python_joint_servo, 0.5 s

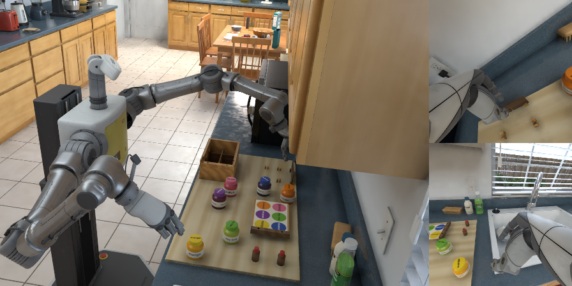R joints 3 77 43 97 -96 90 -141, 487 -539 223, 24 44 -86, 88 -47 0, 31, tips 13 18 134, 17 83 135, 7 47 81, -11 43 72. L joints 104 43 -101 56 -88 56 -136, 825 149 111, -1 1 -100, -99 -11 0, 8, tips 16 -33 135, 17 -68 136, 7 -47 80, -11 -43 71. Torso joints 645. Base. Camera 706 -1369 907, -12 89 -45, 98 16 6
right.servo_j([0.050, 1.344, 0.754, 1.697, -1.676, 1.571, -2.465])
right.gripper.move(0.031)
right.move_thumb(0.013, 0.018, 0.134)
right.move_index(0.017, 0.083, 0.135)
right.move_middle(0.007, 0.047, 0.081)
right.move_ring(-0.011, 0.043, 0.072)
left.servo_j([1.812, 0.747, -1.758, 0.976, -1.528, 0.981, -2.369])
left.gripper.move(0.008)
left.move_thumb(0.016, -0.033, 0.135)
left.move_index(0.017, -0.068, 0.136)
left.move_middle(0.007, -0.047, 0.080)
left.move_ring(-0.011, -0.043, 0.071)
torso.move(0.645)
base.move(0.000, 0.000, 0.000)

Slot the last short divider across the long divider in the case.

right.move_middle(0.007, 0.046, 0.080)
left.servo_j([1.754, 0.726, -1.707, 0.887, -1.478, 0.926, -2.558])
left.move_index(0.017, -0.069, 0.136)
left.move_middle(0.007, -0.047, 0.079)
left.move_ring(-0.011, -0.044, 0.071)
